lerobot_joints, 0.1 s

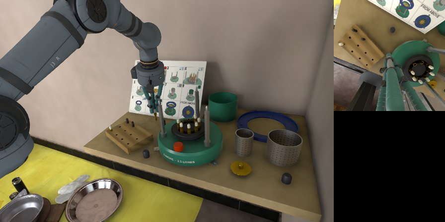R joints 2 1 54 68 -3 58 -96, 736 15 152, 17 15 -97, 93 -35 11, 14. Torso joints 812. Base. Camera 119 -401 523, 77 45 -46, 45 -89 -11
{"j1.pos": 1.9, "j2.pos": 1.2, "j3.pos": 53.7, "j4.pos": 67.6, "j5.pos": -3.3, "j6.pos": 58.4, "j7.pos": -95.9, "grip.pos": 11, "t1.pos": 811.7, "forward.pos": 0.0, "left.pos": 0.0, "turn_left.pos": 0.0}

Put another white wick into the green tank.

{"j1.pos": 4.9, "j2.pos": 2.5, "j3.pos": 55.9, "j4.pos": 60.8, "j5.pos": -5.6, "j6.pos": 62.9, "j7.pos": -95.4, "grip.pos": 6, "t1.pos": 811.7, "forward.pos": 0.0, "left.pos": -0.1, "turn_left.pos": 0.0}
